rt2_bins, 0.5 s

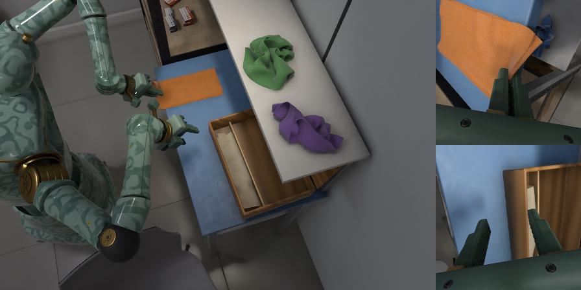R 557 -248 139, 57 3 -82, 82 4 57, 49. L 545 10 17, 69 -11 -72, -71 11 -70, 3. Base. Camera 434 -704 1144, 18 35 -92, 90 -44 0

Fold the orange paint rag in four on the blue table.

0 128 128 128 128 128 128 142 126 128 146 128 137 128 255 128 128 128
